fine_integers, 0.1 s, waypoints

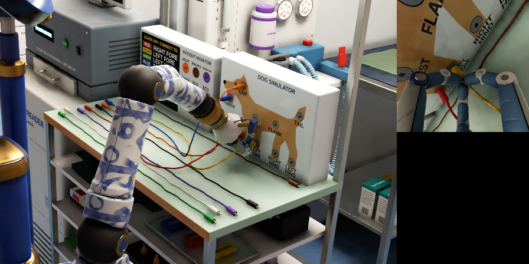R 646 196 51, 74 -1 -67, -67 0 -74, 6, tips 0 -11 132, 9 6 133, -10 6 133. Base. Camera -536 -1068 842, 57 72 -40, 80 -60 5
64598,19586,5104,-17286,17361,-7765,607,0,-1054,13218,948,586,13283,-973,598,13288,0,0,0

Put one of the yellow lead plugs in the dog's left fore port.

64901,19478,5207,-17090,17176,-7959,0,0,-754,13017,462,278,12868,-485,304,12869,26,3,-7
